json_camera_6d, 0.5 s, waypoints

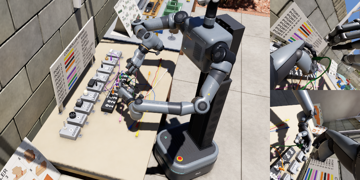R -32 -112 1708, -60 52 61, -20 64 -74, 25, tips 17 26 124, 25 68 125, 6 68 124, -13 40 67. L -46 -44 1764, 20 -64 74, 95 32 1, 0, tips 16 -34 107, 25 -55 109, 6 -45 64, -14 -43 57. Base. Camera 1361, 3 -75 -66
{"right": {"position": [-0.032, -0.112, 1.708], "rotation": [0.776, 0.563, 0.284, -0.196, 0.643, -0.740], "gripper": 0.025, "thumb": [0.017, 0.026, 0.124], "index": [0.025, 0.068, 0.125], "middle": [0.006, 0.068, 0.124], "ring": [-0.013, 0.040, 0.067]}, "left": {"position": [-0.046, -0.044, 1.764], "rotation": [0.242, -0.699, -0.672, 0.949, 0.315, 0.013], "gripper": 0.000, "thumb": [0.016, -0.034, 0.107], "index": [0.025, -0.055, 0.109], "middle": [0.006, -0.045, 0.064], "ring": [-0.014, -0.043, 0.057]}, "base": [0.000, 0.000, 0.000]}

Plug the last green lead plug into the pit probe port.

{"right": {"position": [-0.021, -0.109, 1.701], "rotation": [0.756, 0.582, 0.299, -0.208, 0.647, -0.734], "gripper": 0.025, "thumb": [0.017, 0.026, 0.123], "index": [0.025, 0.068, 0.124], "middle": [0.006, 0.068, 0.125], "ring": [-0.013, 0.041, 0.066]}, "left": {"position": [-0.042, -0.051, 1.766], "rotation": [0.244, -0.667, -0.704, 0.945, 0.326, 0.018], "gripper": 0.000, "thumb": [0.019, -0.044, 0.103], "index": [0.024, -0.046, 0.103], "middle": [0.006, -0.045, 0.064], "ring": [-0.013, -0.043, 0.057]}, "base": [0.000, 0.000, 0.000]}
